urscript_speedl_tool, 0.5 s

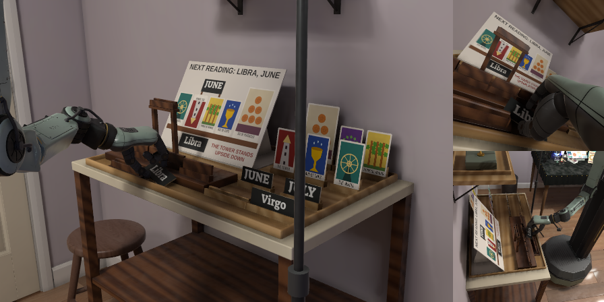R -201 410 1300, 32 89 31, 80 -43 41, 19, tips 20 29 149, 20 82 150, 8 52 90, -13 49 80. Base. Camera 1272, -1 27 96, 100 3 0

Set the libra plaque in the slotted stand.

speedl(in_tool([-0.001, 0.000, 0.005, 0.00, 0.00, 0.00]), a=5)
rq_move(254)
set_thumb([0.000, 0.013, 0.001])
set_index([0.002, -0.011, 0.001])
set_middle([0.000, 0.000, 0.000])
set_ring([0.000, 0.000, 0.000])
set_base([0.000, 0.000, 0.000])
